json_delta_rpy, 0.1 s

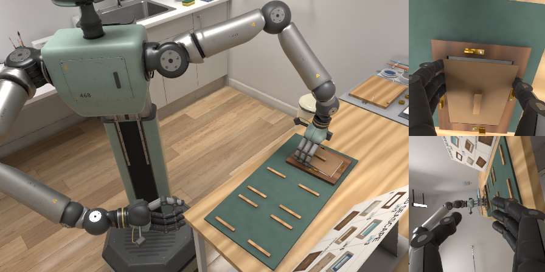R 437 237 139, -17 98 -10, 0 -11 -99, 49, tips 0 -34 145, 23 33 147, 0 33 147, -23 33 147. L 115 735 43, -7 -9 -99, -72 69 -2, 105, tips 0 66 145, 23 -57 146, 0 -57 147, -23 -57 147. Base. Camera 1032 339 904, -78 -1 -63, 3 100 -6

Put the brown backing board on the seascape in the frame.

{"left": {"position": {"x": 0.8, "y": 0.4, "z": -0.1}, "grip": 0.72, "thumb": {"thumb_x": 0.0, "thumb_y": 1.0, "thumb_z": 0.0}}}
